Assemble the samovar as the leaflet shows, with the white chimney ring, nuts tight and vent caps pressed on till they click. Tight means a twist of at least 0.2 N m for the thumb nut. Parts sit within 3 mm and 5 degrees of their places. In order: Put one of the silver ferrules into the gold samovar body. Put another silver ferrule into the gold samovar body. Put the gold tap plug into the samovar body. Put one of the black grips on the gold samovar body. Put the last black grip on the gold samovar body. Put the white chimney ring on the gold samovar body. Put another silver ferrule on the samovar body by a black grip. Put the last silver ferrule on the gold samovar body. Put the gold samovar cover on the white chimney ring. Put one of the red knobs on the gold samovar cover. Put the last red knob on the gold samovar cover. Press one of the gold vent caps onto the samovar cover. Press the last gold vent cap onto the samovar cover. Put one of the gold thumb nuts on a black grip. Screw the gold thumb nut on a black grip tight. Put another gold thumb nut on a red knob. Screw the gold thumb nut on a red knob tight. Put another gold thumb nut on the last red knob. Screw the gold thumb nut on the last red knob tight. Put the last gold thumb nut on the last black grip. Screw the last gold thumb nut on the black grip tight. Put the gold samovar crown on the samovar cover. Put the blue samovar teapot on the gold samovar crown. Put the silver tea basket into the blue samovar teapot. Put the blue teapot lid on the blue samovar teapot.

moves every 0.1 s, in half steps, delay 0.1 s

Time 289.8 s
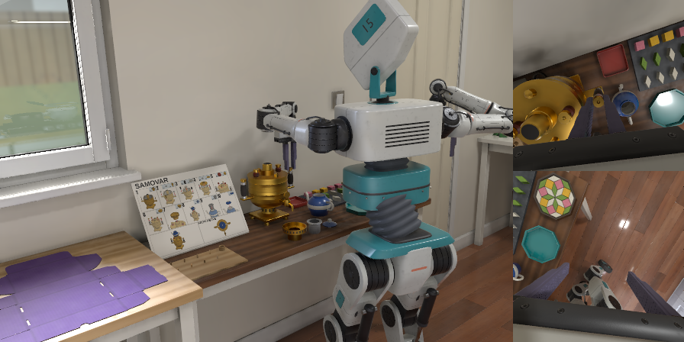C514 R675611717500600500580500439128e736577690 L532632761500600500593500537023e508565690

L500502500500538500500
hold
hold
L500502500500500500511
hold
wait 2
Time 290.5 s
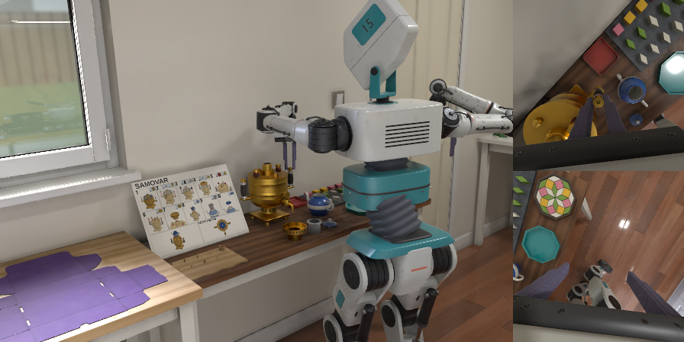C514 R675611717500600500580500439128e736577690 L532632761500600500600500500023e508566690

hold
hold
L500498500502492500500
L500498500500456500500
L500500502500418500500e502490500
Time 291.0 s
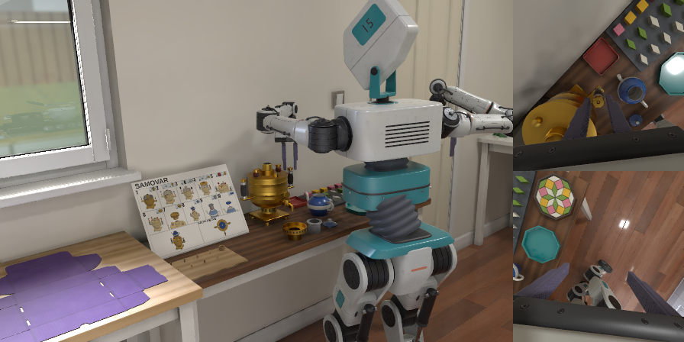C514 R675611717500600500580500439128e736577690 L532632761500600500600500503034e507566689

L500500502500400500500
L500498500500398500500
L500500498500398500500
L500502500500398500500
L500502500500398500500e500494498
